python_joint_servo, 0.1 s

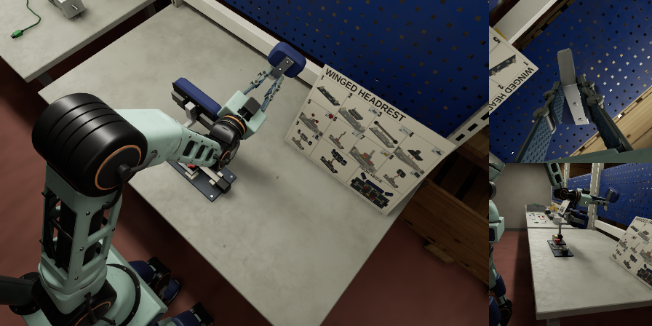R joints 2 27 7 128 -9 -59 28, 675 80 1187, 97 20 -10, -13 88 45, 24. Torso joints 437. Base. Camera 210 -247 1830, 33 30 -90, 68 -73 0
arm.servo_j([0.036, 0.468, 0.114, 2.235, -0.152, -1.023, 0.485])
arm.gripper.move(0.024)
torso.move(0.437)
base.move(0.000, 0.000, 0.000)

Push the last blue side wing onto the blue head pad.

arm.servo_j([-0.182, 0.428, 0.092, 2.201, 0.189, -0.993, 0.095])
arm.gripper.move(0.000)
